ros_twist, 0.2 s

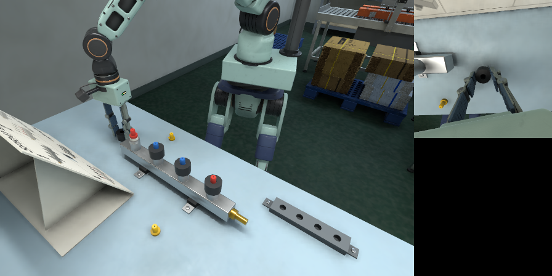R 448 -343 28, 0 0 -100, -10 -100 0, 39. Base. Camera 931 101 496, -74 -23 -63, -31 95 3

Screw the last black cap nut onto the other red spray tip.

twist: {linear: {x: 0.000, y: 0.000, z: 0.009}, angular: {x: 0.00, y: 0.00, z: 0.00}}
gripper: {position: 0.030}
cmd_vel: {linear: {x: 0.000, y: 0.000}, angular: {z: 0.00}}
